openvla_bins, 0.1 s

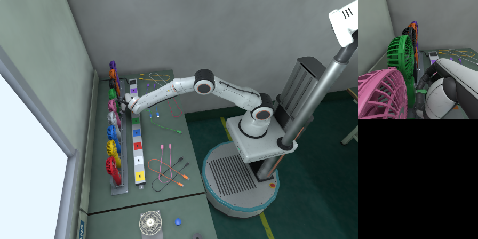R -401 -72 1464, -60 47 65, 7 -77 63, 0, tips 21 54 152, 26 80 156, 9 64 89, -14 61 79, -32 59 72. Base. Camera 1137, -1 -64 -77

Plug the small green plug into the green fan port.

128 128 128 126 128 128 0 128 128 128 128 128 128 128 128 128 128 128 128 128 128 128 128 128 128
